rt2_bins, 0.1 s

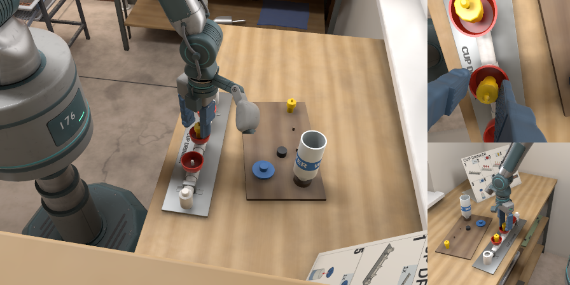R 519 53 94, 0 -1 -100, 96 -29 0, 37. Base. Camera 763 -561 795, -22 62 -75, 94 33 0

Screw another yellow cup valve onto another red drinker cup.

0 128 131 128 128 128 170 151 128 128 128
